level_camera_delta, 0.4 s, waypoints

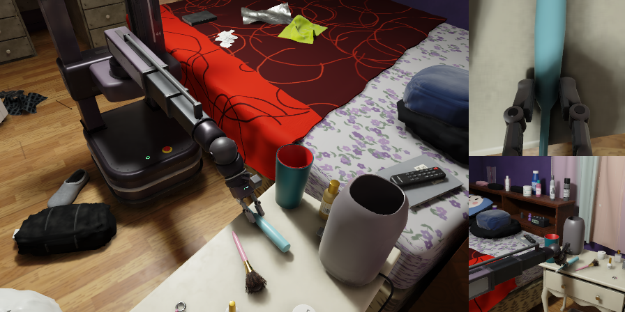R 58 743 570, 45 73 -52, -76 1 -64, 20. Camera 761, 0 68 74, 100 0 0

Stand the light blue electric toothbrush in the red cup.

R500400500500500500480
